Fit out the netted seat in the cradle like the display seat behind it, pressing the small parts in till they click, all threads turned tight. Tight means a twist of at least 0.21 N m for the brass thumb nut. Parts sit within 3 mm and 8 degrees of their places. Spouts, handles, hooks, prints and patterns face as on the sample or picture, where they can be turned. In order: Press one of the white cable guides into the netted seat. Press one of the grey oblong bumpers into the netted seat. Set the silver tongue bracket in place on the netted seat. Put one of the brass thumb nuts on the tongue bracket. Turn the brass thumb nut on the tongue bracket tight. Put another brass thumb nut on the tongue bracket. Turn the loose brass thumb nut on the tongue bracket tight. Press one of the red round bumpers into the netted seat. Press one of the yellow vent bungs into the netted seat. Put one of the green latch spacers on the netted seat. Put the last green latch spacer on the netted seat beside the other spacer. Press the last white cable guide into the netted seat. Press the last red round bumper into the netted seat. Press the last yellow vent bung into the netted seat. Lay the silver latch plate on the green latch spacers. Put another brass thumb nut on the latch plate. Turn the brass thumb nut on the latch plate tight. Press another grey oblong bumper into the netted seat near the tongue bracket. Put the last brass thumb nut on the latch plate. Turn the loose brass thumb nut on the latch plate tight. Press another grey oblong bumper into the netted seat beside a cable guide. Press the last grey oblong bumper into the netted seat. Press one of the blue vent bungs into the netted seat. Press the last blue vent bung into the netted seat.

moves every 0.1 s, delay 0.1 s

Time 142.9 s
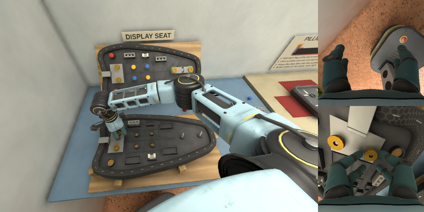C550 R452644329507600505445500583033t519475630i519525631m481521630r481479630e523573326 L427744197500600500554500584112t519566631i519434631m481434631r481566631e429615180 E471550

R496499505500448500500t500504500i500495500
R499499502500478500500t500501500i500499500m500499500r500501500
R503499499500511500500t500513495i500480492m500481492r500519492
R506499496500540500500t500525489i500464480m500465480r500535480
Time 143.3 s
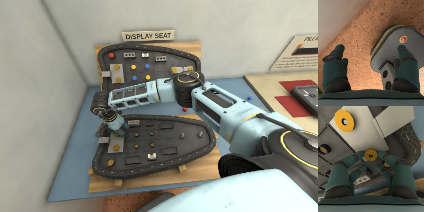C550 R451644331504600508412500548025t519479631i519520631m481518631r481482631e523571326 L427744197500600500554500584112t519566631i519434631m481434631r481566631e429615180 E471550

R507499493500558500500t500529484i500458472m500461473r500539473
R507499491500567501500t500524488i500463478m500477484r500523484
R506499490500571501500t500522490i500467482m500480488r500520488
R503499489500572500500t500519493i500469485m500483491r500517491
